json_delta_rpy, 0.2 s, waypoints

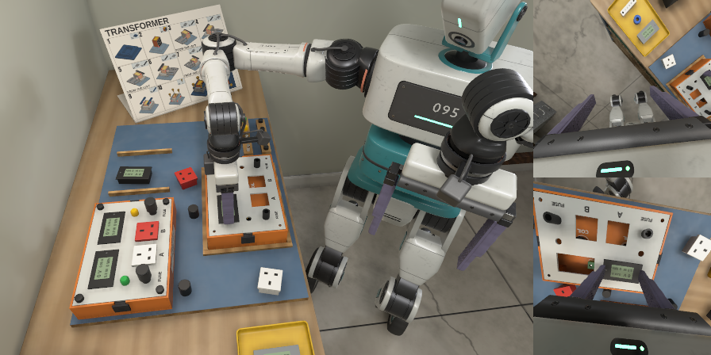R 370 -378 84, 1 0 -100, 82 57 0, 78. L 438 23 295, 0 0 -100, 0 -100 0, 128. Base. Camera 846 -58 771, -63 -29 -72, -45 89 4

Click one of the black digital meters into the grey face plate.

{"right": {"position": {"x": -0.1, "y": -0.1, "z": -17.3}, "rotation": {"roll": 0.3, "pitch": 1.0, "yaw": -0.3}}, "left": {"position": {"x": 2.5, "y": -0.8, "z": -1.4}, "rotation": {"roll": 0.1, "pitch": 0.2, "yaw": 0.0}}, "base": {"forward": 0.2, "left": 0.0, "turn_left": 0.0}}
